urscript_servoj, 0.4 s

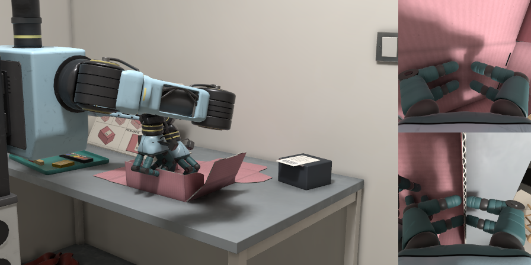R joints 76 22 -91 103 -106 86 77, 407 -20 44, 2 0 -100, -100 -6 -2, 3, tips 19 -12 106, 19 8 103, -19 8 103, -19 -7 102. L joints 68 15 -83 71 -100 67 -35, 521 -25 1, 3 -33 -94, 5 -94 33, 17, tips 19 17 109, 19 -17 109, -19 -17 109, -19 17 109. Torso joints 647. Base. Camera -595 -1122 485, 72 67 -20, 68 -73 0
servoj([1.3193, 0.3926, -1.5865, 1.7902, -1.8421, 1.5084, 1.3523]) # right
rq_move(248) # right
set_thumb([0.019, -0.012, 0.106]) # right
set_index([0.019, 0.008, 0.103]) # right
set_middle([-0.019, 0.008, 0.103]) # right
set_ring([-0.019, -0.007, 0.102]) # right
servoj([1.1781, 0.2663, -1.4568, 1.2309, -1.7450, 1.1607, -0.6031]) # left
rq_move(215) # left
set_thumb([0.019, 0.017, 0.109]) # left
set_index([0.019, -0.017, 0.109]) # left
set_middle([-0.019, -0.017, 0.109]) # left
set_ring([-0.019, 0.017, 0.109]) # left
set_torso([0.647])
set_base([0.000, 0.000, 0.0000])

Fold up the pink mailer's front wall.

servoj([1.3155, 0.3792, -1.5799, 1.7378, -1.8198, 1.5072, 1.3111]) # right
rq_move(255) # right
set_thumb([0.019, -0.003, 0.101]) # right
set_index([0.019, -0.003, 0.098]) # right
set_middle([-0.019, -0.003, 0.098]) # right
set_ring([-0.019, 0.003, 0.097]) # right
servoj([1.1600, 0.2649, -1.4595, 1.2133, -1.7455, 1.1398, -0.6213]) # left
rq_move(196) # left
set_thumb([0.019, 0.017, 0.108]) # left
set_index([0.019, -0.025, 0.115]) # left
set_middle([-0.019, -0.035, 0.119]) # left
set_torso([0.646])
set_base([0.000, 0.000, -0.0001])
